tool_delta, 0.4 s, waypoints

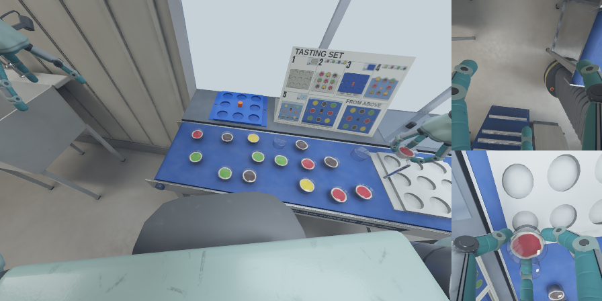R 629 427 302, -1 100 0, -76 -1 -65, 47, tips 0 -31 146, 28 15 145, -28 16 145. L -496 234 384, 0 100 0, 89 0 47, 142, tips 0 82 147, 71 -41 147, -71 -41 147. Base. Camera 505, 0 81 58, 100 0 0

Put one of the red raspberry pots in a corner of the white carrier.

R506493527502500500485t500509497i488495496m512495496 L500500500500500500500 B500500500
